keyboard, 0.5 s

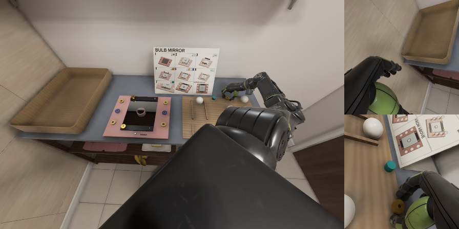R 389 595 559, 0 100 0, -78 0 62, 35, tips 15 22 124, 23 72 126, 6 72 125, -10 40 66, -21 39 60. L -489 168 40, 0 100 0, 70 0 -72, 96, tips 15 12 123, 21 -106 124, 4 -106 125, -13 -107 122, -28 -104 102. Base. Head -44 55. Camera 619, 0 82 57, 100 0 0

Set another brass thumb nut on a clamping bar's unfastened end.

R> x17 thumb 0 7 0 index 0 -13 0 middle 0 -9 0
